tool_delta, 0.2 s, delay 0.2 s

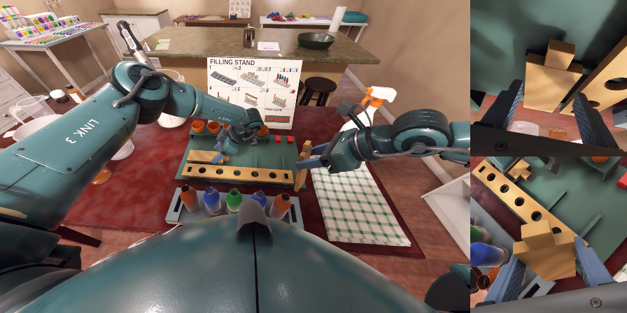R 194 332 274, -50 77 38, 65 5 76, 55. L -75 464 408, -61 79 5, -8 0 -100, 60. Base. Head 5 50. Camera 514, 0 76 65, 100 0 0

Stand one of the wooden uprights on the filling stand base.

R485479488536524465492 L500500500500500500500 B500500500
